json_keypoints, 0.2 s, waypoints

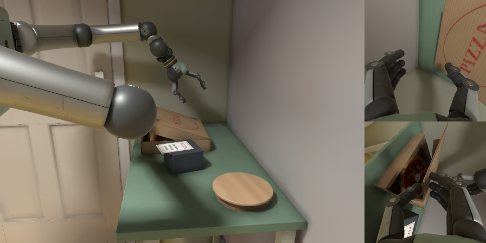R 506 250 145, 58 68 -45, 32 31 89, 16, tips 0 -17 145, 23 17 147, 0 16 147, -23 16 147. L 735 340 213, 59 -13 -80, -78 17 -60, 87, tips 0 53 146, 23 -51 147, 0 -52 147, -23 -51 147. Base. Camera 357 -728 440, 28 91 -30, 96 -30 0
{"right": {"points": [435.8, 168.6, 198.6, 499.9, 244.6, 129.2, 511.3, 255.7, 161.0], "thumb": [0.0, -17.5, 145.1], "index": [23.0, 17.1, 147.3], "middle": [0.0, 15.8, 146.8], "ring": [-23.0, 16.1, 146.7]}, "left": {"points": [664.3, 355.5, 308.7, 693.0, 349.1, 180.8, 776.4, 331.4, 244.7], "thumb": [0.0, 52.7, 145.6], "index": [23.0, -51.2, 146.9], "middle": [0.0, -51.5, 146.8], "ring": [-23.0, -51.4, 146.7]}, "base": [0.0, 0.0, 0.000]}

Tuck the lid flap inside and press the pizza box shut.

{"right": {"points": [436.2, 169.0, 198.8, 500.2, 245.1, 129.2, 511.6, 256.2, 161.1], "thumb": [0.0, -17.2, 145.3], "index": [23.0, 13.7, 146.4], "middle": [0.0, 16.2, 147.0], "ring": [-23.0, 16.4, 146.8]}, "left": {"points": [704.6, 344.6, 270.9, 732.1, 338.6, 142.5, 816.6, 321.2, 206.1], "thumb": [0.0, 53.1, 145.5], "index": [23.0, -51.4, 146.9], "middle": [0.0, -51.7, 146.8], "ring": [-23.0, -51.6, 146.7]}, "base": [0.5, 0.0, 0.000]}
